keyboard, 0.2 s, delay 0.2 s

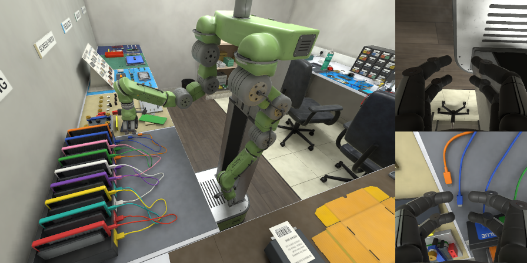R -332 621 755, -3 100 -4, 11 -4 -99, 20, tips 19 -18 131, 18 18 130, -18 18 131, -18 -18 130. L 246 1033 600, 25 96 9, -35 0 94, 30, tips 18 23 147, 18 -23 147, -18 -23 147, -18 23 147. Base. Camera 1495, 3 63 78, 100 -4 0

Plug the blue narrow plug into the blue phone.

R> x1
